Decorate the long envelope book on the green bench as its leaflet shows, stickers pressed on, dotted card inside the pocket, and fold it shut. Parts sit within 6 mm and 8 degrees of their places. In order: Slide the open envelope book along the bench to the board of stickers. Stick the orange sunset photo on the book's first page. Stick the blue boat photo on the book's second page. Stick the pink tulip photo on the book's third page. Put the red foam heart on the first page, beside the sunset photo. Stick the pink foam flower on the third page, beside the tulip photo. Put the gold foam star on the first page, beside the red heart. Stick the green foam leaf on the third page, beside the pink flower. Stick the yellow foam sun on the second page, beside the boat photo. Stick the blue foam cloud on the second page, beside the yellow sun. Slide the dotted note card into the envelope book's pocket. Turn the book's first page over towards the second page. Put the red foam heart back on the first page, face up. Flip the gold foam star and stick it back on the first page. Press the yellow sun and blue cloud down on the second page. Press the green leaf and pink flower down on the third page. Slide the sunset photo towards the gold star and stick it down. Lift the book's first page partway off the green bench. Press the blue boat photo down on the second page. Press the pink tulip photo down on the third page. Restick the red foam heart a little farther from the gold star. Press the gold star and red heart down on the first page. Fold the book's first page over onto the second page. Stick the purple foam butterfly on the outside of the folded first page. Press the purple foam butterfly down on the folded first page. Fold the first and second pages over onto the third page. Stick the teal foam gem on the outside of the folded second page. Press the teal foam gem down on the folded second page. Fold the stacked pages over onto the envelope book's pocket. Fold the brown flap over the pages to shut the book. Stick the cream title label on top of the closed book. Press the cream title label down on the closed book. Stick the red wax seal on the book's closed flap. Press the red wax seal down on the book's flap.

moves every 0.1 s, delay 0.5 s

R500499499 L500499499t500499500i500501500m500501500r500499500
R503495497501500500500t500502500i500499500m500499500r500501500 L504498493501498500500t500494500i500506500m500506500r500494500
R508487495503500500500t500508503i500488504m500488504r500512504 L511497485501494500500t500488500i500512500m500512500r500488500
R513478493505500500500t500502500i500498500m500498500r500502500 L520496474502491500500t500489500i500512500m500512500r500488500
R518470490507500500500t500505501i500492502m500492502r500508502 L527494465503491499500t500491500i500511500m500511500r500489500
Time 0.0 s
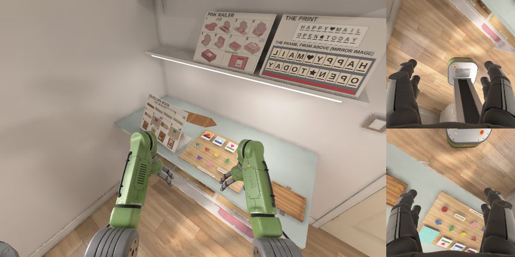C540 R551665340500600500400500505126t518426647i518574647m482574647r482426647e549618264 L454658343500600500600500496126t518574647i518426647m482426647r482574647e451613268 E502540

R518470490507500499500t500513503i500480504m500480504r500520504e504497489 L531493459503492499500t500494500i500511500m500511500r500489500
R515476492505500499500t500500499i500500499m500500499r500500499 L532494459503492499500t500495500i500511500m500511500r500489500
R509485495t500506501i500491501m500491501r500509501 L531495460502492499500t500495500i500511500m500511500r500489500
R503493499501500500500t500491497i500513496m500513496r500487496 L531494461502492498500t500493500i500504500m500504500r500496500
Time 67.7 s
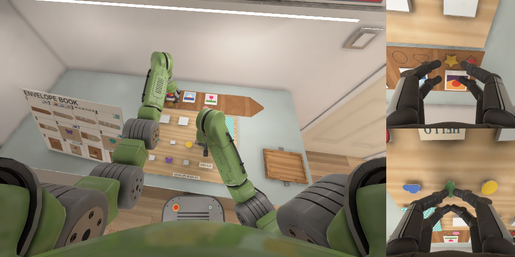C560 R514657324503598519401500513007t518490646i518512646m482506646r482494646e545627249 L468657386500599512400499510036t518526646i518474646m482474646r482526646e457606303 E500560

R515499555t500504499i500494498m500494498r500506498 L522500451
R515499554t500505498m500493497r500507497 L522500450500501500500
R515499554i500492497m500492497r500508497 L521499450501501500500
R515499553t500506497m500491496r500509496 L521499449501501499500
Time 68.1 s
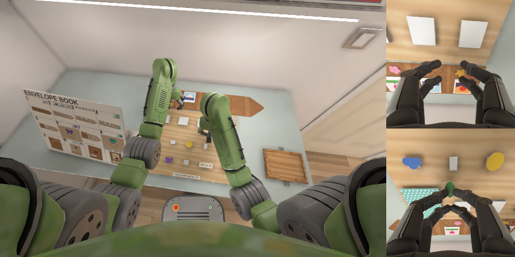C560 R519653341503598518401501513007t518490646i518512646m482506646r482494646e541624264 L475653369501599516401500511036t518526646i518474646m482474646r482526646e459615287 E500560

R513502547 L521500450501501499500
R511507539 L521501452501501500500
R507515524 L516506462
R503519510 L511511473500501500500
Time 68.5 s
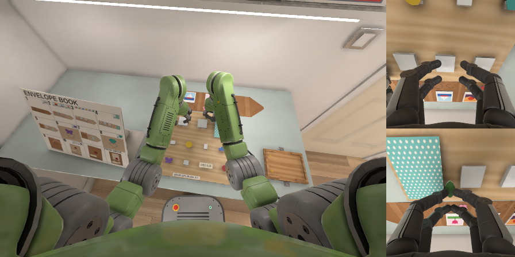C560 R525653361503598518401501513007t518490646i518512646m482506646r482494646e539621278 L483653351502598518401499512036t518526646i518474646m482474646r482526646e459619274 E500560

R500514502 L506514486
L502514494
Rt500504499i500494498m500495498r500505498 L500509499
Rt500502500i500496499m500497499r500503499
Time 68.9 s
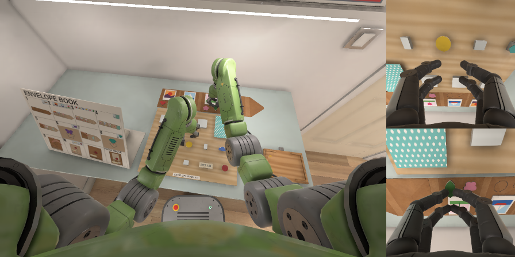C560 R530657381503598518401501513007t518490646i518512646m482506646r482494646e540615296 L492654330502598521401499513036t518526646i518474646m482474646r482526646e456624255 E500560

hold
hold
hold
hold
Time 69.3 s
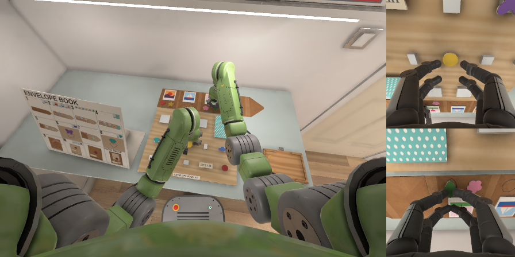C560 R530660382503598519401501513007t518490646i518512646m482506646r482494646e540616296 L494659326502598521401500514036t518526646i518474646m482474646r482526646e455627252 E500560

L500499498
R500499498
hold
R500499499
hold
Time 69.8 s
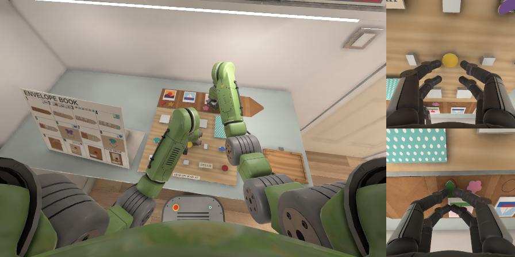C560 R530660382503598519401500513006t518489647i518512646m482506646r482494646e540616295 L494659326503598520401500514036t518526646i518474646m482474646r482526646e455627252 E500560

L499500499
R499501500
R497505501500499500500
R497507501
R498507500501499500500
R499507499
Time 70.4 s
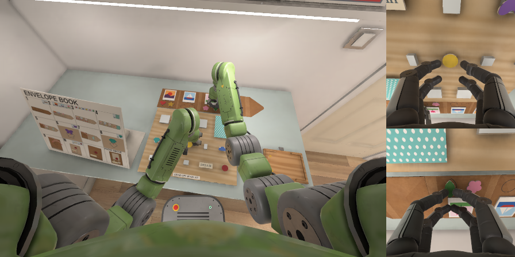C560 R530660382503598519401500513006t518489647i518512646m482506646r482494646e540616295 L494659326503598520401500514036t518526646i518474646m482474646r482526646e455627252 E500560

R500507498
R500505499
R500505499t501503498i500495498m500495498r500505498
Rt501504498m500494497r500506497
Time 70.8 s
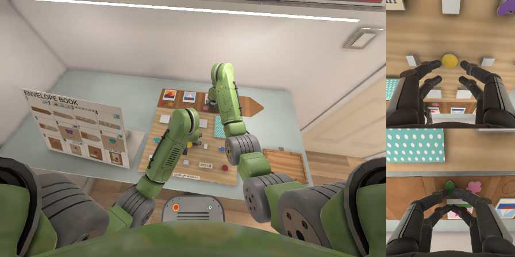C560 R529662382503598519401501512006t518489647i518512646m482506646r482494646e539616296 L494659326502598520401500514036t518526646i518474646m482474646r482526646e454627252 E500560

Rt500505498i500494497m500493497r500507497
Rt500506498i500493497m500492496r500508496
R500502498t500504499i500495498m500495498r500505498 Lt500495500i500504500m500505500r500495500
R500498498t500495500i500503500m500506500r500494500 L502500499
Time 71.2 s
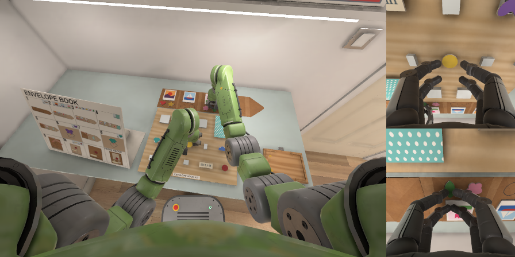C560 R529664383503598520401500511007t518490647i518512646m482506646r482494646e539617296 L494659326503598521401500514036t518526646i518474646m482474646r482526646e455627253 E500560

R500490498t500486501i500512501m500517501r500483501 L502500499499499499500t500495500i500504500
R500479499t500483501i500516501m500521501r500479501 Lt500495500i500504500m500505500r500495500
R501474489 L500499499500500500500t500495500i500504500m500505500r500495500
R502475472 Lt500495500i500504500m500505500
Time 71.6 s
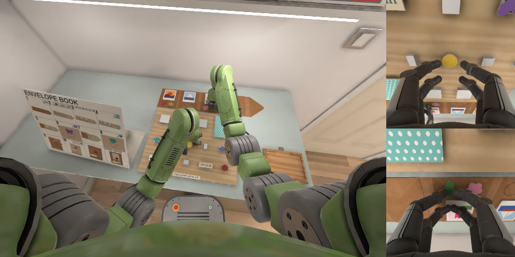C560 R529664383503598520401500511007t518489646i518512646m482506646r482494646e539617296 L494659326503598521401500514036t518526646i518474646m482474646r482526646e455627253 E500560

R503483456 Lt500495500i500504500m500505500r500495500
R504492448 Lt500495500i500504500m500505500r500495500
R505499444499501500500 Lt500495500i500504500m500505500
R504501444 L500500499t501500500i500501500m500505500r500495500
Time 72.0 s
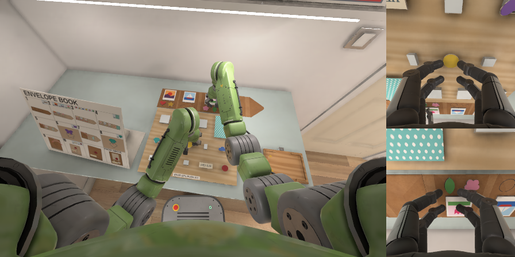C560 R529658382503598520401500512032t518475647i518523647m482522647r482478647e539616295 L494659326503598520401501513024t518519646i518479646m482480646r482520646e455627252 E500560

R504501444 Lt500500499i500499500m500505500r500495500
R504500444 Lm500505500r500495500
R504500443 Lm500505500r500495500
R504501443499501500500 Lm500505500r500495500
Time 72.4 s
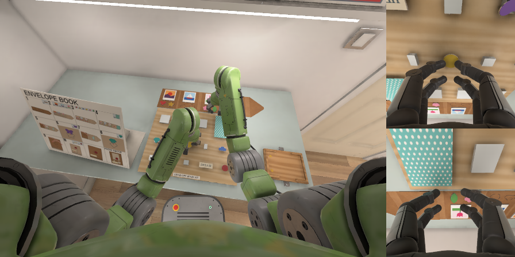C560 R531652361502598521401500512040t518472647i518528647m482528647r482472647e542622278 L494659326503598520401500513015t518514647i518483647m482487647r482514646e455627253 E500560

R504504449 Lt500499500i500502499m500502499r500498499
R503509460 Lt500495499i500508498m500506497r500494497
R502514475 L500499500t500493497i500511496m500509495r500491495
R500516488
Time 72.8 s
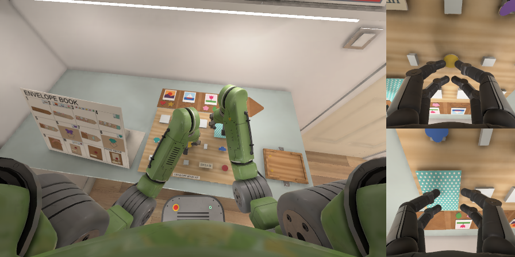C560 R532652340502598521401500512040t518472647i518528647m482528647r482472647e544625262 L494659326503598520401500513016t518515646i518483647m482491647r482509647e455627253 E500560

R499513497 L500498500t500494498i500509497m500506497r500494497
R500506500 L500497499t500496499i500505499m500503499r500497499
L500493499t500497499
L499488499r500497499
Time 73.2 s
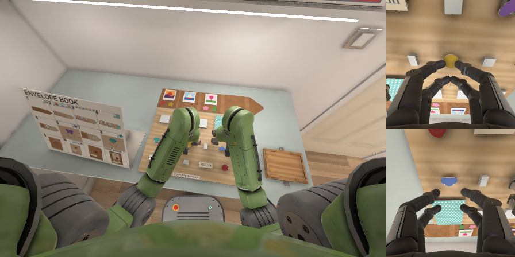C560 R534655322502598521401499513040t518472647i518528647m482528647r482472647e548628243 L494659326503598520401500513016t518515647i518483646m482494646r482507646e455627254 E500560

L500486509i500505498
L501487526
L502492541
L502496549
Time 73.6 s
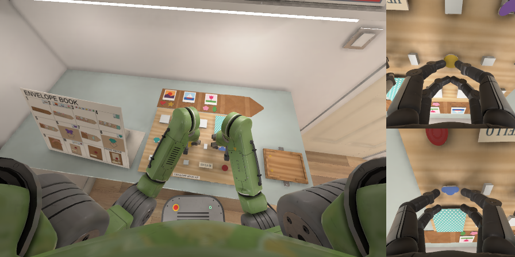C560 R534659320502598520401500513040t518472647i518528647m482528647r482472647e549630240 L494658326503598520401500513015t518515647i518483647m482494646r482507646e455626253 E500560

L502498551
L502499551t500495498i500507497m500505497r500495497
L502499551501499500500t500494498i500508497m500506497r500494497
L501499551i500509497m500507497r500493497
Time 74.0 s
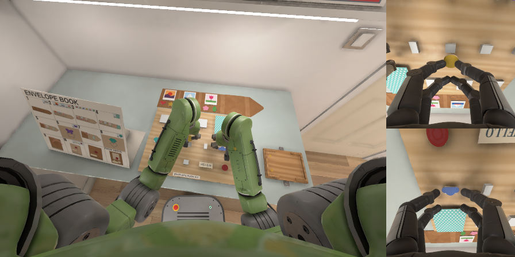C560 R534659320502598520401500513040t518472647i518528647m482528647r482472647e549630240 L495653334503598520401500513016t518515647i518483647m482494646r482507646e457624259 E500560

L502498551t500493497i500510496m500508496r500492496
L502499551
L501501547
L501506538r500493497
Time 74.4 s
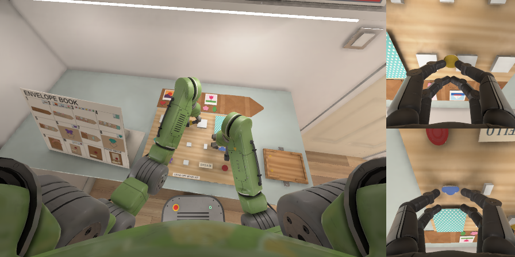C560 R534659320502598520401500513040t518472647i518528647m482528647r482472647e549630239 L495653355502598519401500513015t518515647i518483646m482494646r482506646e464620275 E500560

L501512525
L500517512
L500516504
hold
